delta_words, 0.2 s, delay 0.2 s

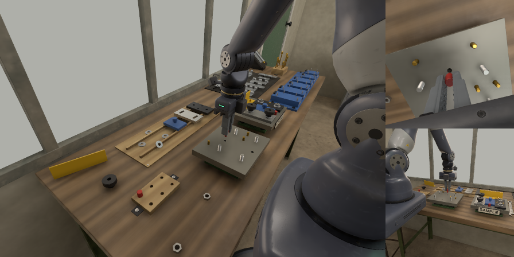R 116 345 531, 0 100 0, 59 1 81, 12. Base. Camera 438, 1 54 84, 100 -2 0

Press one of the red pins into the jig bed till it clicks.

R left 1 down 3 near 1 tipaway 0 close 12
